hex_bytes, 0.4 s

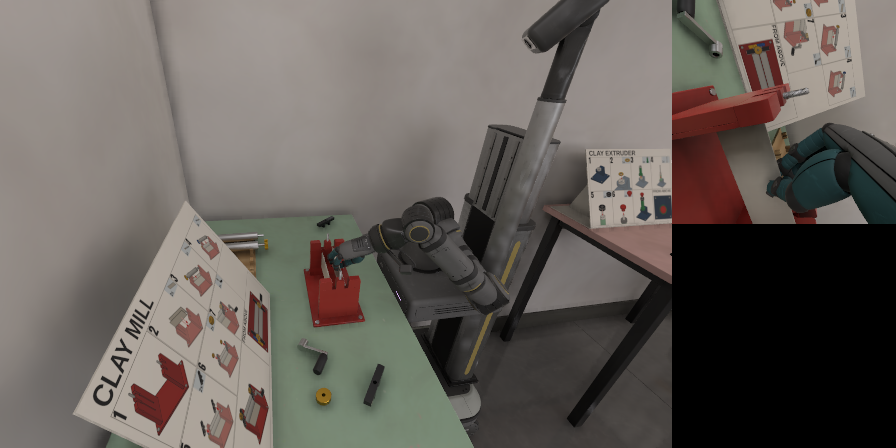R 29 448 607, -33 85 41, -93 -22 -30, 0, tips 13 35 103, 18 43 105, 4 44 105. Base. Camera 536, 2 48 88, 100 -5 0

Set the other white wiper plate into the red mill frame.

83D7EE865800800800FF9800800800800800800800800800800800800
